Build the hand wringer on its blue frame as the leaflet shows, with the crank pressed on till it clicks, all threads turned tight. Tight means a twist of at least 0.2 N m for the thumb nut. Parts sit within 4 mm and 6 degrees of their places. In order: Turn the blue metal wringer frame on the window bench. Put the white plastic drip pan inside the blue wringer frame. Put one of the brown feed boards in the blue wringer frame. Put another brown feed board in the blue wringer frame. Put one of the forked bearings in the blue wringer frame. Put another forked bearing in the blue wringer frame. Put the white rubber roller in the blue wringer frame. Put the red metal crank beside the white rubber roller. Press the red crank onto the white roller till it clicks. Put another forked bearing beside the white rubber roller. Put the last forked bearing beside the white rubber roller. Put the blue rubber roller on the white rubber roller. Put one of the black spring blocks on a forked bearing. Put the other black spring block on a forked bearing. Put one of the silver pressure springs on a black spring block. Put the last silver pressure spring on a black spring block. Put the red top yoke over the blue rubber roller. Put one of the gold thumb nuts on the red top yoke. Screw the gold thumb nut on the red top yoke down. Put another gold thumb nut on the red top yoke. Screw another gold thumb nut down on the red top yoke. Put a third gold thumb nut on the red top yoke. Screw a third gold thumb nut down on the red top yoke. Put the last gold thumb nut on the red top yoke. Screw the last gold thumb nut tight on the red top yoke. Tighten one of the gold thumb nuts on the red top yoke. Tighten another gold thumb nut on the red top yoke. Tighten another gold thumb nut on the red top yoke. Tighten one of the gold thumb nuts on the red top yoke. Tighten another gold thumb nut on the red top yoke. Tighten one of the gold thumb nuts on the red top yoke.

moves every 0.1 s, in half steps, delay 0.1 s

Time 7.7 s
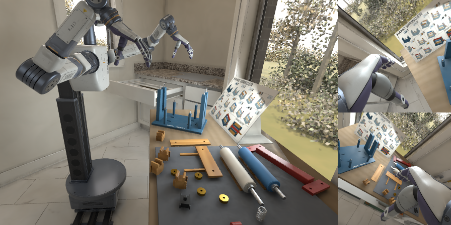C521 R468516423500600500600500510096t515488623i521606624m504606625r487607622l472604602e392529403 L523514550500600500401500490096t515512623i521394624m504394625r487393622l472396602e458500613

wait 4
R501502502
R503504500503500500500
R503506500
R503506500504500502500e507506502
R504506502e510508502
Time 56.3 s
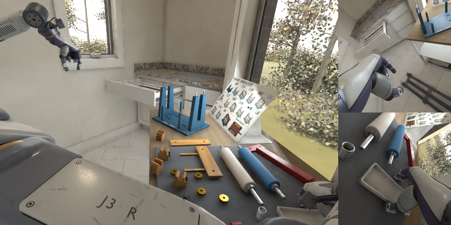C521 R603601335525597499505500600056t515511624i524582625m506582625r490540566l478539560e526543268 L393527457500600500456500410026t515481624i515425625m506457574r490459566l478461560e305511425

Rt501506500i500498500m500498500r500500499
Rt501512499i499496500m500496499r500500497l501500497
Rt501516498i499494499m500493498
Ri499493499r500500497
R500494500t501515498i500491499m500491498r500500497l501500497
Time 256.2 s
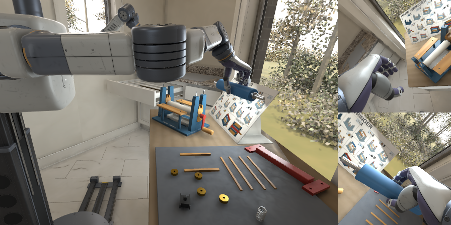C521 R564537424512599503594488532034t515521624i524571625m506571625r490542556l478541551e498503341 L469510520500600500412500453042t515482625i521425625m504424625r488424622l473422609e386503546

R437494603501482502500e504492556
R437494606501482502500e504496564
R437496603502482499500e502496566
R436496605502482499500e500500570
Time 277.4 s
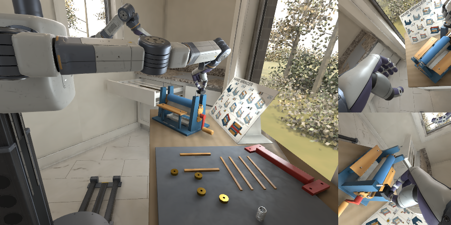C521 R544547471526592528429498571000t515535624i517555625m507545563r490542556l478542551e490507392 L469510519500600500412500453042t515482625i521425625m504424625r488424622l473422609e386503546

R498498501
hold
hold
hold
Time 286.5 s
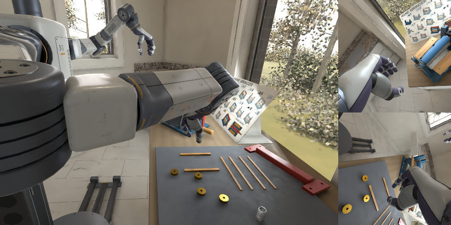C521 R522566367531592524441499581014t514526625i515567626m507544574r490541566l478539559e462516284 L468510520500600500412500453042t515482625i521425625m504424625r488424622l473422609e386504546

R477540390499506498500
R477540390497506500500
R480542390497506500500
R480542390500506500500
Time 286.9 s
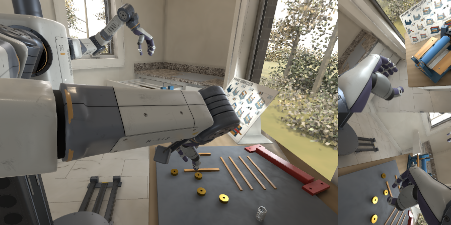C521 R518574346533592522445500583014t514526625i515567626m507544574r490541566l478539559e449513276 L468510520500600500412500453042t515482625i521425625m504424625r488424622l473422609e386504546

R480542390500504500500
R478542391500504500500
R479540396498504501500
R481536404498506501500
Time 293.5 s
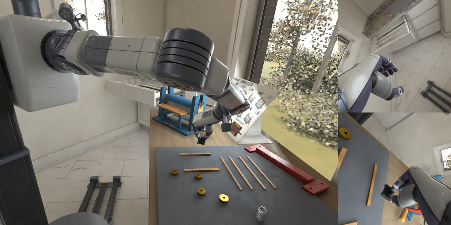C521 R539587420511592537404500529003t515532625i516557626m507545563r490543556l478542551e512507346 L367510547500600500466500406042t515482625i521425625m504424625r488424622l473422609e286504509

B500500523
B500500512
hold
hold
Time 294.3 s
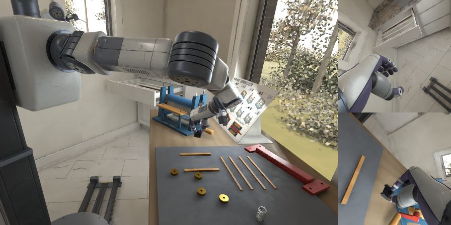C521 R537587430509592538403500523003t515532625i516557626m507545563r490543556l478542551e515507351 L358510546500600500472500404042t515482625i521425625m504424625r488424622l473422609e282504505

R500448500
R500414500
R500396500
R500382500
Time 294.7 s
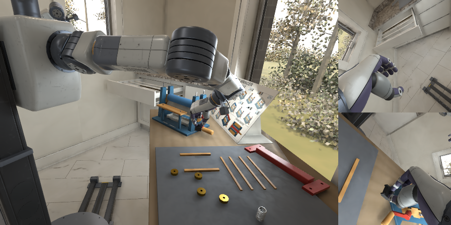C521 R537573430509592538403500523003t515532625i516557626m507545563r490543556l478542551e513504348 L359510546500600500472500404042t515482625i521425625m504424625r488424622l473422609e282503505

R498380501
R495380509500502500500
R492384522500504500500
R482396544500508500500
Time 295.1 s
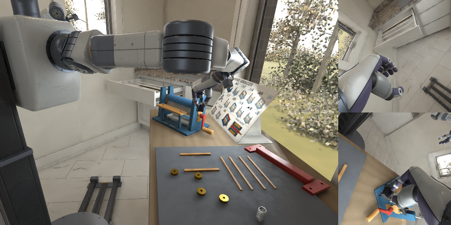C521 R537551431510592538403500525003t515532625i516557626m507545563r490543556l478542551e511501345 L358510546500600500472500404042t515482625i521425625m504424625r488424622l473422609e282504505

R472412567500512500500
R461438589500516500500
R457462602501518502500
R454482611501520502500
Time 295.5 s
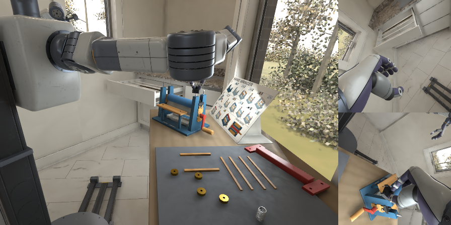C521 R530537446513592537406500533003t515532625i516557626m507545563r490543556l478542551e515505352 L358510546499600500472500404042t515482625i521425625m504424625r488424622l473422609e282504505

R452494612501522502500
R449500612500522500500
R449500612502522499500
R451500613502522499500e523528587
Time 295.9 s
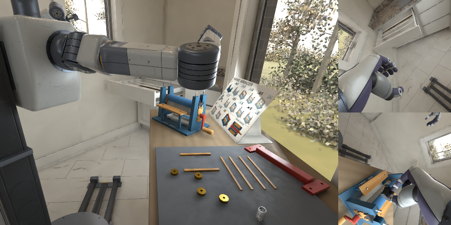C521 R522537467518592534411500546003t515532625i516557626m507545563r490543556l478542551e521512366 L358510546499600500472500404042t515482625i521425625m504424625r488424622l473422609e282503505

R452500612501522502500e518522588
R452500612501522502500e515516597
R452500612500522500500
R452500612502522499500
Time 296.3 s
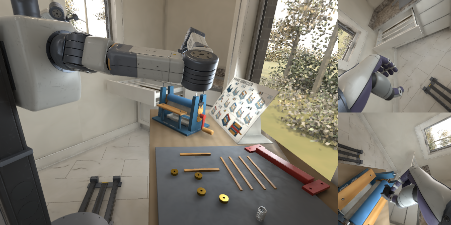C521 R513537488523592531419500559003t515532625i516557626m507545563r490543556l478542551e524516385 L359510546499600500472500404042t515482625i521425625m504424625r488424622l473422609e282504505

R452500612502522499500
R452500612502522499500
R454504608500520500500
R462526586500516500500
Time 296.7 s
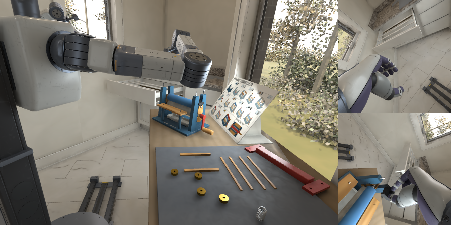C521 R504537510527592528428500569003t515532625i516557626m507545563r490543556l478542551e522518406 L358510546499600500472500404042t515482625i521425625m504424625r488424622l473422609e282504505

R474548560502512499500
R487560529
R498552510
R502534499
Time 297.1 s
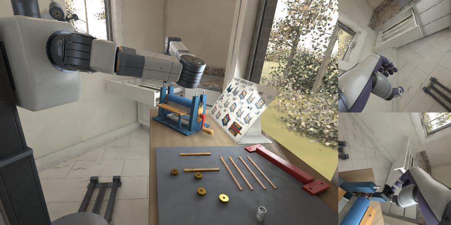C521 R500546518529592527432500573003t515532625i516557626m507545563r490543556l478542551e520521412 L358510546499600500472500404042t515482625i521425625m504424625r488424622l473422609e282504505

hold
hold
hold
hold
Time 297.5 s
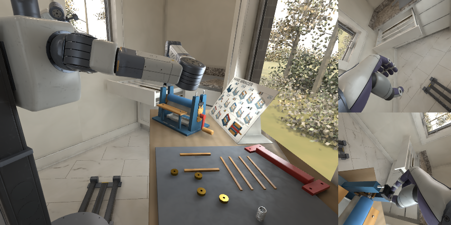C521 R500548518529592527432500573003t515532625i516557626m507545563r490543556l478542551e520522411 L358510546500600500472500404042t515482625i521425625m504424625r488424622l473422609e282504505

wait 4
R502498499
hold
hold
hold
R497502503500500503500
R495504504
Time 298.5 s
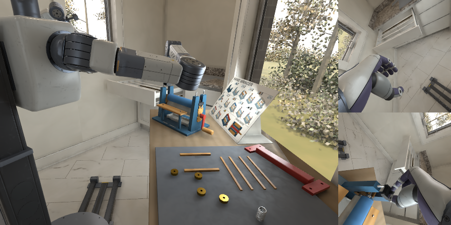C521 R501548517529592527432500573003t515532625i516557626m507545563r490543556l478542551e520522411 L358510546500600500472500404042t515482625i521425625m504424625r488424622l473422609e282504505

R497508503
R500510500
R500512500
R500510500
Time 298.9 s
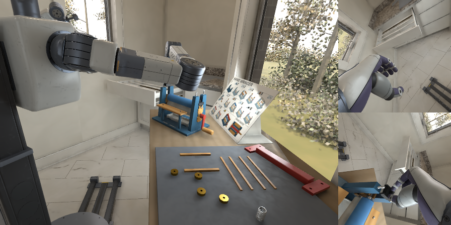C521 R500549518528592527432499573003t515532625i516557626m507545563r490543556l478542551e520523411 L358510546500600500472500404042t515482625i521425625m504424625r488424622l473422609e282504505

hold
hold
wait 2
R503502500502500499500
R503504500
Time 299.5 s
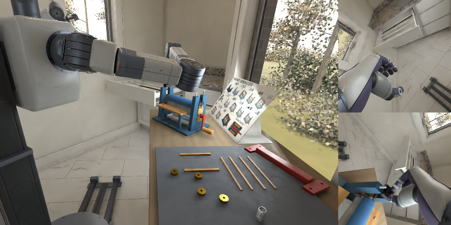C521 R500550518528592527432499573003t515532625i516557626m507545563r490543556l478542551e520523411 L358510546500600500472500404042t515482625i521425625m504424625r488424622l473422609e282504505

R500506500
R499508498e502496496
R500508500
R500504500
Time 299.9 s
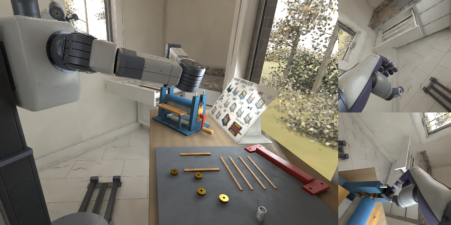C521 R500551518529592528432499573003t515532625i516557626m507545563r490543556l478542551e520523410 L358510546500600500472500404042t515482625i521425625m504424625r488424622l473422609e282504505

hold
hold
hold
R500518500
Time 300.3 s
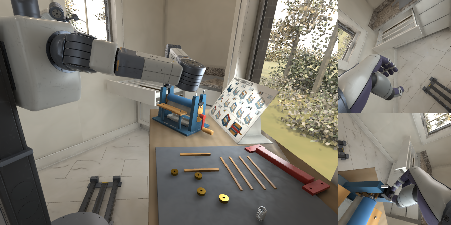C521 R500552518529592528432499573003t515532625i516557626m507545563r490543556l478542551e520523411 L358510546500600500472500404042t515482625i521425625m504424625r488424622l473422609e282504505

R500534500
R500546500
R500540500
R500534500t501508498i501492498
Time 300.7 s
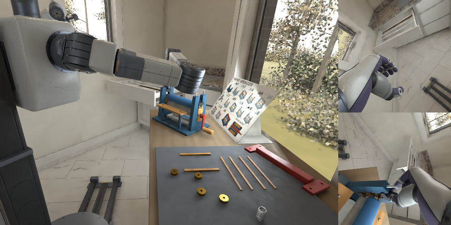C521 R500559518528592528432499573000t515535624i516554625m507545563r490543556l478542551e520526410 L359510546500600500472500404042t515482625i521425625m504424625r488424622l473422609e282504505

R500526500t501505499i501495499m500500501r500500501l501499501
R500516500m500499502r500500502l501499502
Ri501494498m500499503
Rr500499502l500499502
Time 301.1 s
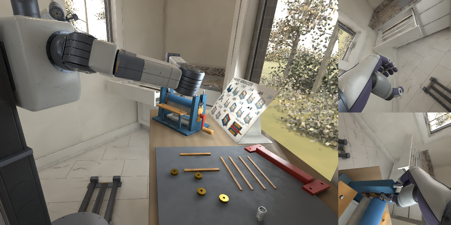C521 R500562518529592528432499573001t515534625i516554626m507544565r490542558l478541552e520527409 L358510546500600500472500404042t515482625i521425625m504424625r488424622l473422609e282504505

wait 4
Rt501505499i501497499m500500501
Rt500502500i500499500
Rt500499500i500501500m500500499
Rt500497500i499503500m500500499
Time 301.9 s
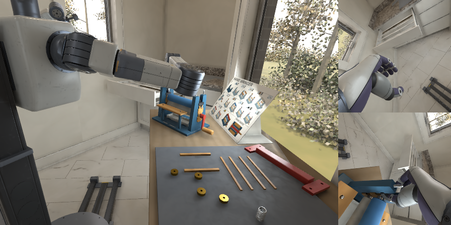C521 R500562518529592528432499573002t515533625i516555626m507544566r490541559l478540554e520527409 L358510546500600500472500404042t515482625i521425625m504424625r488424622l473422609e282504505

Rt500495500i499505500
Rt501493499i499511499m500500502r500500502l500500502
Rt500498500i499511499m500501504r500500503l500500503
Rt500501500i499506500m500500504r500500504l500500503
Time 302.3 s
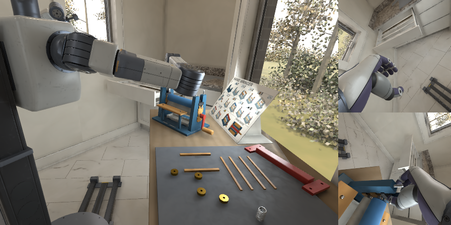C521 R500562518529592528432499573012t515527624i515564625m507544568r490541561l478540555e520528409 L358510546500600500472500404042t515482625i521425625m504424625r488424622l473422609e282504505

Ri500501500m499501504
Ri500498501m499500502l500500502
R500498500i500498500m500500502r500500502
R500488500m500500502
R500474500l501500501
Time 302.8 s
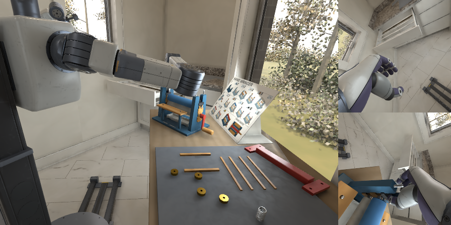C521 R500562518529592528432499573010t515529625i515565626m506544571r490541564l478540558e520527409 L358510546500600500472500404042t515482625i521425625m504424625r488424622l473422609e282504505

R500458500m500500502r500499502l501499501
R500446500r500499501
R500434500m500499501
R500432500m500499501
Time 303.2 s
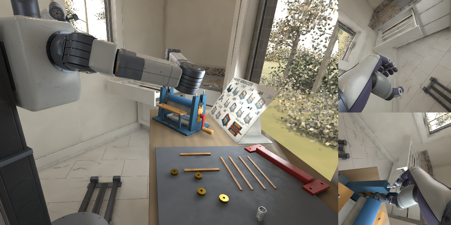C521 R500554518529592528432499573010t515529625i515564625m506544574r490540566l479539559e520524411 L358510546500600500472500404042t515482625i521425625m504424625r488424622l473422609e282504505

R500442500
R500458500
R500478500
hold
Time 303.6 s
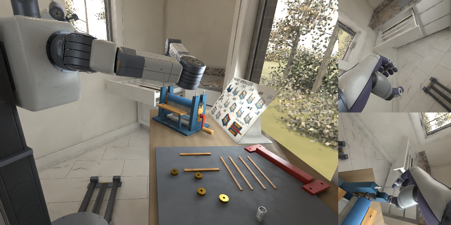C521 R500544518529592528432499573010t515529625i515564625m506543574r490540566l479539559e520521412 L358510546500600500472500404042t515482625i521425625m504424625r488424622l473422609e282504505

hold
hold
R504466492t500492500i500508500e503478500
R508434481498502501500
R519424451498506501500
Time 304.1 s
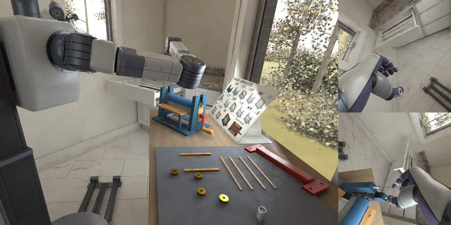C521 R501540517528592528432499573015t515525625i515568625m506543574r490540566l479539559e521518412 L359510546500600500472500404042t515482625i521425625m504424625r488424622l473422609e282503505

R527450423498508501500
R537484400500510500500
R542512390500510503500
R542532388500512503500
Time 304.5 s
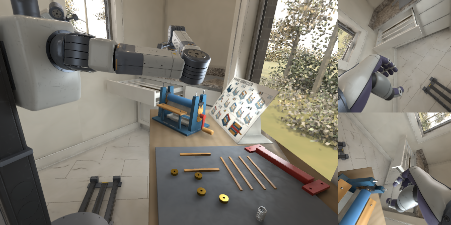C521 R506532502530592526436499577021t515521625i515572625m506543574r490540566l479539559e524515395 L358510546500600500472500404042t515482625i521425625m504424625r488424622l473422609e282503505

R540536392498512504500
R539536393498512501500
R539534393498512501500
R539536390498512501500
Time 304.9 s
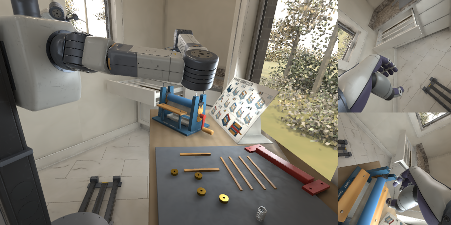C521 R514539482530593523442498581022t515521625i515572625m506543574r490540566l479539559e522513371 L358510546500600500472500404042t515482625i521425625m504424625r488424622l473422609e282503505

R542536390497512503500
R542538390497512503500
R540536392497512503500
R539536393498510501500e441452403
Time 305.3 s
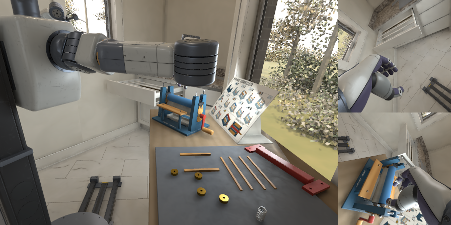C521 R522546461530593520449499586022t515521625i515572625m506543574r490540566l479539559e513504349 L359510546500600500472500404042t515482625i521425625m504424625r488424622l473422609e282503505

R540536392498510501500
R540536392500512503500
R542536390500512503500
R542536390498512501500
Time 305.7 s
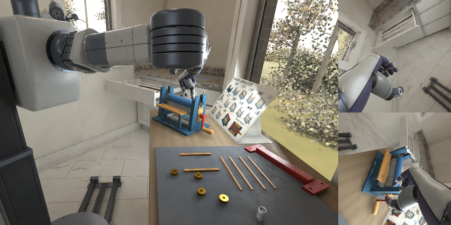C521 R529552440531594517455498589022t515521625i515572625m506543574r490540566l479539559e501496333 L358510546500600500472500404042t515482625i521425625m504424625r488424622l473422609e282503505

R542536390498512501500
R540536392498512501500
R542536390498512501500
R542536390497512503500
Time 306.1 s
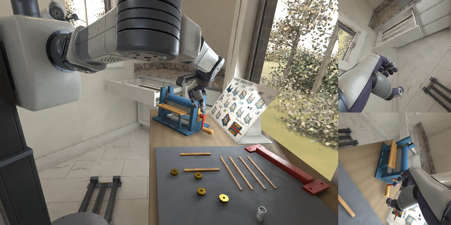C521 R537559419531594514462498593022t515521625i515572625m506543574r490540566l479539559e490494324 L358510546500600500472500404042t515482625i521425625m504424625r488424622l473422609e282503505

R540536392497512503500
R540536392498510501500
R540536392498510501500
R540536392498512501500
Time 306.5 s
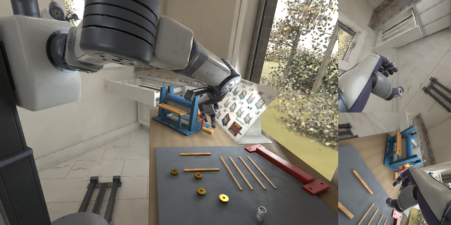C521 R544566398531594511469499595022t515521625i515572625m506543574r490540566l479539559e483496318 L358510546500600500472500404042t515482625i521425625m504424625r488424622l473422609e282503505

R542536390498512501500
R540536392498512501500
R542536390498512501500
R540536392497512503500
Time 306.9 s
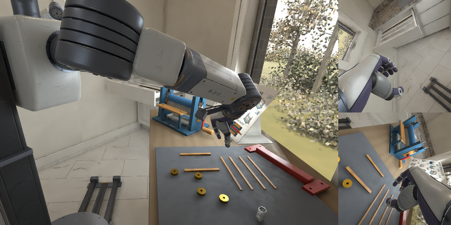C521 R552573377530595509476499597022t515521625i515572625m506543574r490540566l479539559e478501315 L358510546500600500472500404042t515482625i521425625m504424625r488424622l473422609e282503505

R542536390497512503500
R540534392498512501500
R540536392498512501500
R540534395498512501500
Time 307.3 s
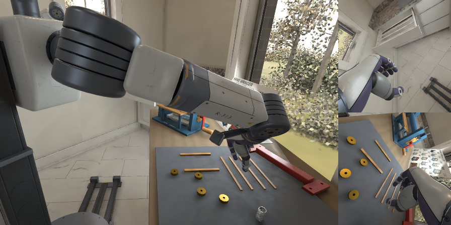C521 R560580357530595506484499599022t515521625i515572625m506543574r490540566l479539559e479507315 L358510546500600500472500404042t515482625i521425625m504424625r488424622l473422609e282503505

R538532404498510501500
R530524423497508500500
R519518448497506500500
R511508473
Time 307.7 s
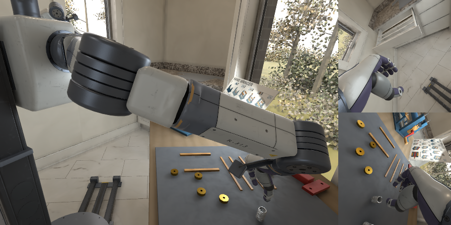C521 R566585340529596503490500600022t515521625i515572625m506543574r490540566l479539559e482512317 L359510546500600500472500404042t515482625i521425625m504424625r488424622l473422609e282503505

hold
R502500499
hold
hold
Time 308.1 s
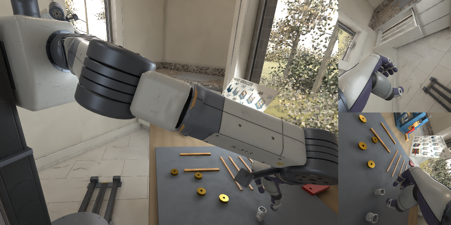C521 R567586337529596502491500600022t515521625i515572625m506543574r490540566l479539559e483513318 L358510546500600500472500404042t515482625i521425625m504424625r488424622l473422609e282503505

hold
R497516500
R494532499
R494544499e500532503
R496544498e500544503
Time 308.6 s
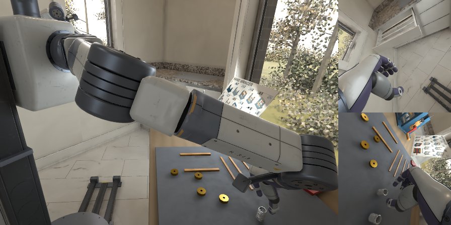C521 R566591337529596502491500600022t515521625i515572625m506543574r490540566l479539559e483516318 L358510546500600500472500404042t515482625i521425625m504424625r488424622l473422609e282503505

R499540498
R499532498
R500518500
hold
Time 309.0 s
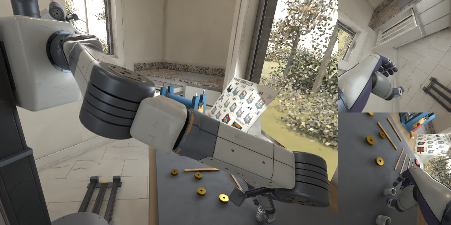C521 R566597337529596502491500600022t515521625i515572625m506543574r490540566l479539559e483521319 L358510546500600500472500404042t515482625i521425625m504424625r488424622l473422609e282504505

hold
R500500500
hold
Rt500507500i500495500
hold
Rt500507500i500495500
Rt500506500i500495500
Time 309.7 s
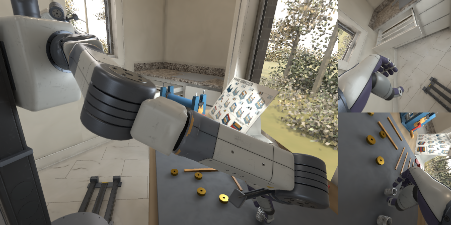C521 R566597337529596502491500600014t515527625i515568626m506543574r490540566l479539559e483521319 L358510546500600500472500404042t515482625i521425625m504424625r488424622l473422609e282504505

Rt500505500i500495500
Rt500505500i500494500
Ri500496500
Rt500505498i500495498m500500499
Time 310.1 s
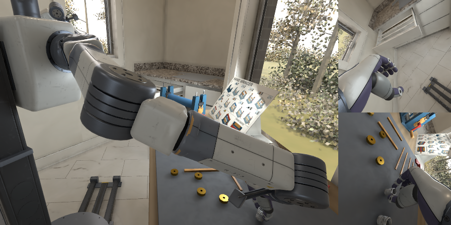C521 R566597337529596502491500600007t515531625i515564626m506543574r490540566l479539559e483521319 L358510546500600500472500404042t515482625i521425625m504424625r488424622l473422609e282504505

Rt501508497i501493497m500500497r500500497l500500498
hold
R500494500t501509498i501492499m500500497r500500497l501500497
R500482500m500500497r500500497
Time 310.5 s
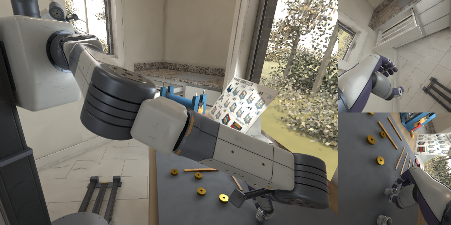C521 R566597337529596502491500600006t515532624i515563625m507543572r490540563l479539557e483521319 L358510546500600500472500404042t515482625i521425625m504424625r488424622l473422609e282504505

R500466500i501492498m500500497l501501498
R500456500m500500497r500500497l500500498
R498454501
R498458501m500500497r499501498l500500498
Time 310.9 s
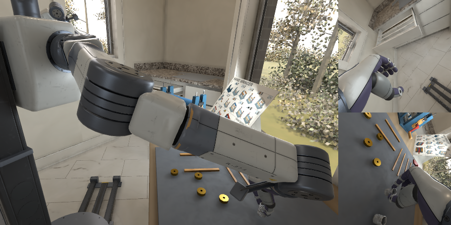C521 R566591337529596502491500600006t515532625i515563625m507544568r491540560l479540555e482518317 L358510546500600500472500404042t515482625i521425625m504424625r488424622l473422609e282504505

R500470500
hold
Rm500501498r500501499l500501499
hold
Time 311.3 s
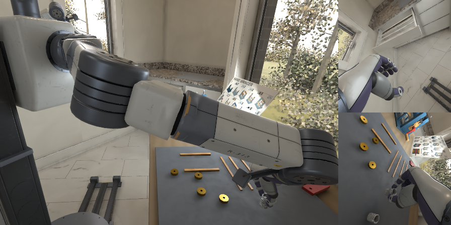C521 R566586337529596502491500600006t515532625i515563625m507544565r490541558l478540553e481516317 L358510546500600500472500404042t515482625i521425625m504424625r488424622l473422609e282504505

hold
R492494522500498500500
R481486546500494500500
R471478578500492500500e483472488
R463472597500490500500
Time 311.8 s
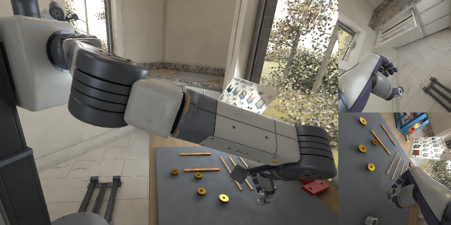C521 R564585342529596503489501599006t515532625i515563625m507545564r490542558l478541552e479514315 L359510546499600500472500404042t515482625i521425625m504424625r488424622l473422609e282503505

R460470608500488500500
R458470612501488502500
R459470611503488500500
R459470611503488500500
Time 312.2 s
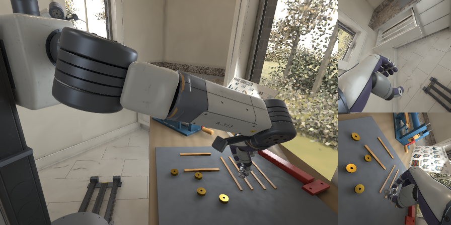C521 R557579363529596505482501598006t515532625i515563625m507545564r490542558l478541552e477508314 L358510546499600500472500404042t515482625i521425625m504424625r488424622l473422609e281503505

R459470611500488500500
R459468611500488500500
R458468612500488500500
R458470612501488502500
